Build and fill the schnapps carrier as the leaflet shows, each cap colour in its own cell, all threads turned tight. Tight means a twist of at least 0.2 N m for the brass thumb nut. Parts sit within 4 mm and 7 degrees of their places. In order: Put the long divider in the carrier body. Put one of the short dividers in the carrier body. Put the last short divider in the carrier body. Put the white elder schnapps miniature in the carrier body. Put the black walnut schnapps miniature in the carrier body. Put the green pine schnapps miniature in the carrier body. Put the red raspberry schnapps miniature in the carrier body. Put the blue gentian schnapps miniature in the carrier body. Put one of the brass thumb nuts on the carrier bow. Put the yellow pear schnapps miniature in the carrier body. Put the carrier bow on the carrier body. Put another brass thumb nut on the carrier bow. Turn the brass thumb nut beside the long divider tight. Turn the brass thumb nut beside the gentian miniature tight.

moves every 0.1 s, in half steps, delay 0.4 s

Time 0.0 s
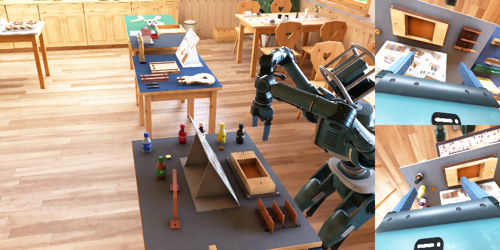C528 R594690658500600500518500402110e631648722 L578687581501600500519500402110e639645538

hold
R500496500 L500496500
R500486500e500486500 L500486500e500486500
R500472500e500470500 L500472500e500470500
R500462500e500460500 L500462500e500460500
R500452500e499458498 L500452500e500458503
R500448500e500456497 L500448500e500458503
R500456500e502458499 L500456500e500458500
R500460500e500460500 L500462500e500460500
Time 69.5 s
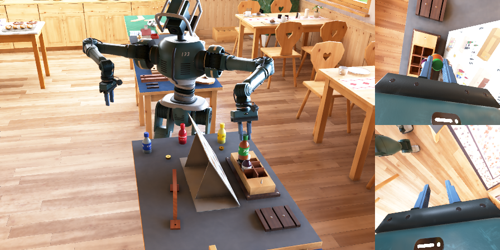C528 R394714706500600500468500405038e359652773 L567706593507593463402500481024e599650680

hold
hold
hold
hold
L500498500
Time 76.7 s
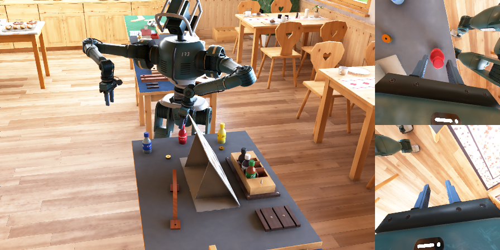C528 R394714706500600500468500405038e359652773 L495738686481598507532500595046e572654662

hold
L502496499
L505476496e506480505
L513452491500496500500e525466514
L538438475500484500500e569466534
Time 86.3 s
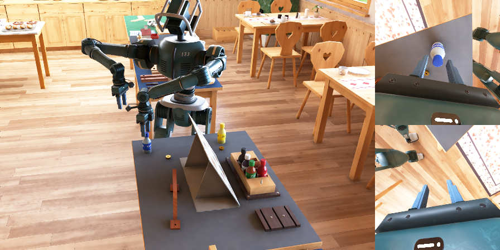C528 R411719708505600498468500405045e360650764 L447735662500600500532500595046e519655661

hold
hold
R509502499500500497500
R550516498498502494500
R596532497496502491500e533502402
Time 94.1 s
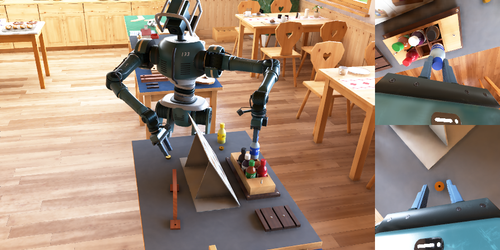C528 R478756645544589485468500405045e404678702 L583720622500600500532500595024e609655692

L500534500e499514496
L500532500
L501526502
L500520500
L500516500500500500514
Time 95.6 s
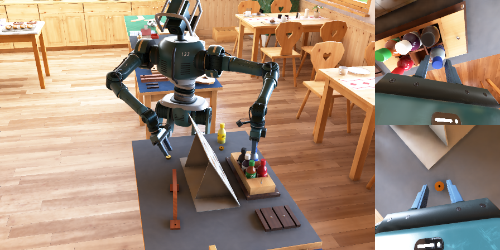C528 R478756645544589485468500405045e405678702 L583734622500600500533500595038e609658690

L504476611
L502482595503500500500e521542576
L500494569
R500500500 L501502542
L501504519
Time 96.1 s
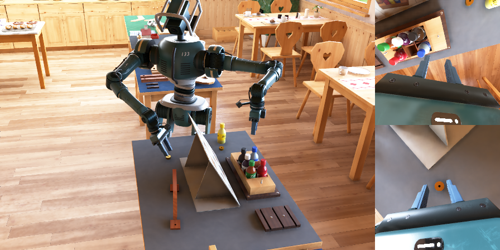C528 R478756645544589485468500405045e405678702 L583716639500600499532501595038e617662707

hold
hold
hold
R498502501499500498500
R497506500
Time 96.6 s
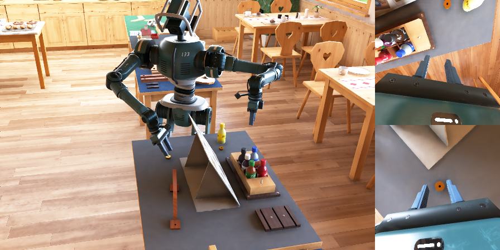C528 R478756645544589485468500405045e404678702 L584714655500600499532501595038e621669721

R497508500
R500508500
R500510500
R500510500
R500510500
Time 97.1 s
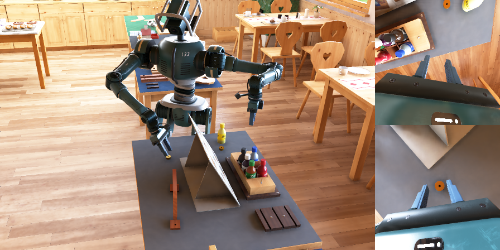C528 R477757645545588485468500405045e404679703 L584714655500600500532500595038e621669721

R500510500
R500508500
R500508500
R500510500
R500510500
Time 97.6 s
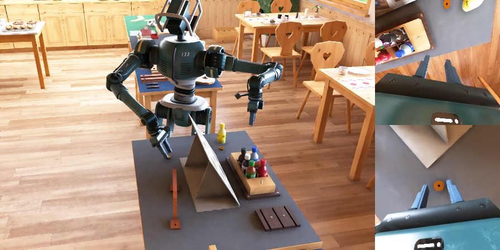C528 R477759645545588485468500405045e405680703 L584714655500600500532500595038e621669721

R500508500
R501506502
R501506502
R500508500
R499508498
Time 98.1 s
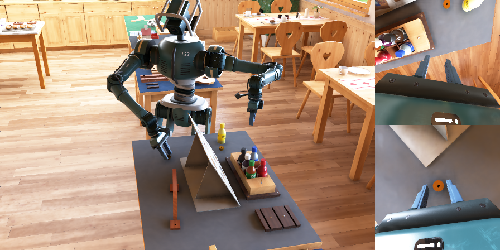C528 R477762645545588485468500405045e405682703 L584714655500600500532500595038e621669721

R500506500
R500500500
hold
hold
hold
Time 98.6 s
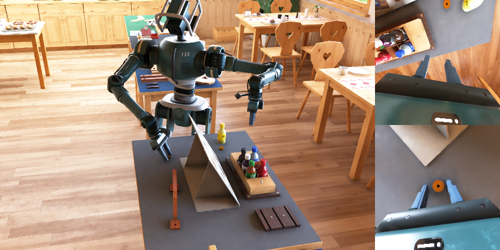C528 R477763645545588485468500405045e406683703 L584714655500600500532500595038e621669721

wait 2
R500500500500500500460 L486488508
R500496500500500500460 L468474521
R501480502500500500460 L449458532
R500458500500500500467 L433446541
R500430500 L424440545
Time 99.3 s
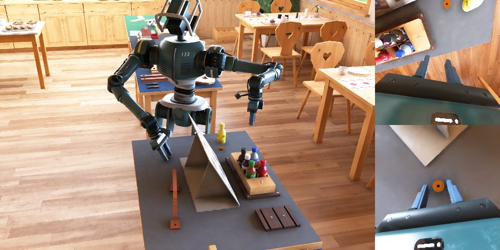C528 R477763645545588485468500405045e406683703 L584714655500600500532500595038e621669721

R500408500 L421438547
R500396503 L422436549
R500394503 L424438548
R500406500 L433446541
R501424502 L444456535
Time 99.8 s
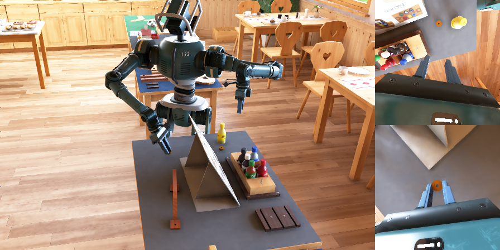C528 R477752645545588485468500405025e403678703 L567700665500600499532500595038e620667717

R500446500 L459468525
R500464500 L473480514
R501484502 L487490507
L497496502
hold
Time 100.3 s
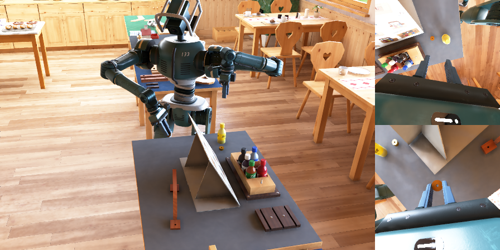C528 R477728646545588485467500405025e399663703 L551687676501600499532501595038e616658704

hold
R499500498 B499500499
B496501495
B491502489
B486504482
B481505476
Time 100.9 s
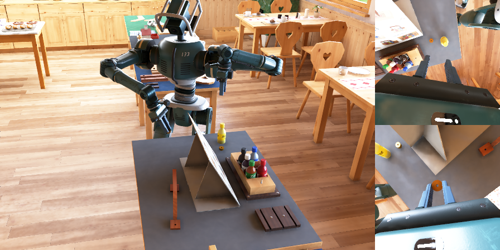C528 R477723646545588485467500405025e398661704 L547684678500600500532500595038e614655701

B477506471
B472507466
B468508460
B464509455
B461511450
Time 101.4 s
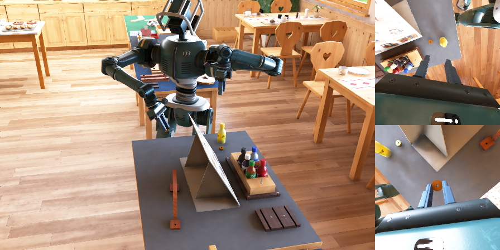C528 R475724650544588483464500407025e398661714 L546684680500600500536500593038e614655700

B457512445
B453514441
B450515437
L501500502 B447515433
B445516430
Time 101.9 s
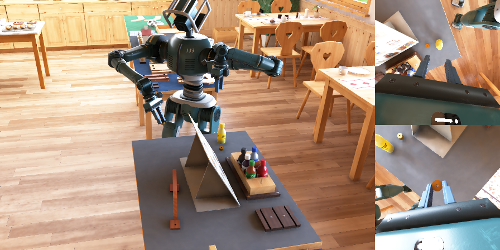C528 R468724671541588476448500414025e402661745 L543684689500600500552500586038e613655697

B442517427
B440518424
B438519421
B437520419
B436520418
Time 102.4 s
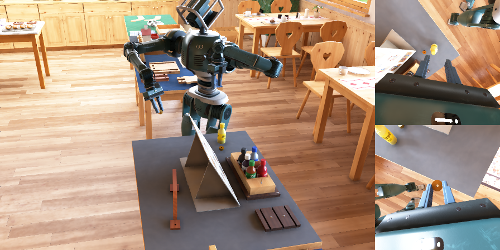C528 R464724704533588466429500430025e419661791 L541684702500600500571500570038e611655692

B435520417
B434520416
B434521416
B434521416
B434520416
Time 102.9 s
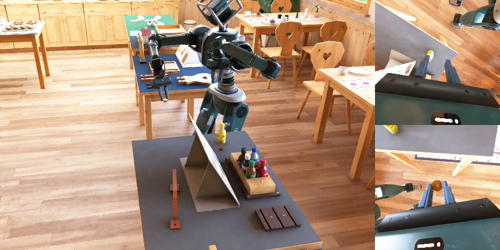C528 R469723739523588458412500452025e453661840 L542684717500600500587500548038e607655688

B435520417
B437519419
B438519421
B440518423
B442518426
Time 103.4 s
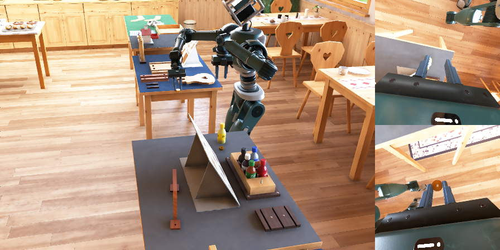C528 R487724777509588453402500482025e505661878 L550684733500600500598500518038e602655685

B444517429
B446515432
B449514436
B453514440
B456513444
